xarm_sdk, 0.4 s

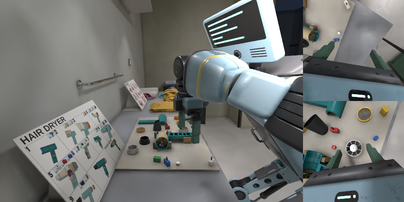R 438 -120 70, 35 -45 -82, -79 -61 0, 75. L 430 265 202, -1 0 -100, -34 94 0, 110. Base. Camera 441 748 424, 21 -95 -23, -98 -21 -5
right.set_servo_cartesian([438.3, -119.6, 70.3, -179.8, -34.8, -52.7])
right.set_gripper_position(583)
left.set_servo_cartesian([429.7, 265.1, 201.9, 180.0, -0.3, -160.2])
left.set_gripper_position(850)
base.move(0.0, 0.0, 0.0)

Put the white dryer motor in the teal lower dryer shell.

right.set_servo_cartesian([437.9, -119.1, 35.1, -180.2, -34.5, -52.2])
base.move(-0.1, -0.2, 0.0)
